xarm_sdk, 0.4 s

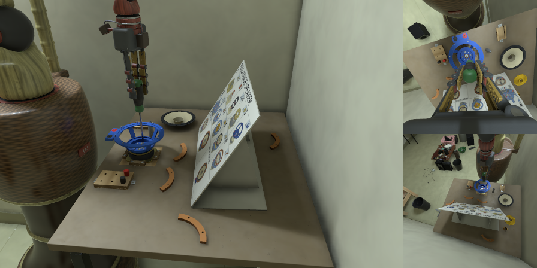R 395 50 222, -1 0 -100, 4 100 0, 31. Camera 828 -681 539, -26 83 -49, 95 30 -1
arm.set_servo_cartesian([395.3, 49.8, 222.1, -180.0, -0.4, 177.9])
arm.set_gripper_position(198)

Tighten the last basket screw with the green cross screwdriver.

arm.set_servo_cartesian([408.0, 41.2, 221.9, -180.3, -0.2, 235.1])
arm.set_gripper_position(140)
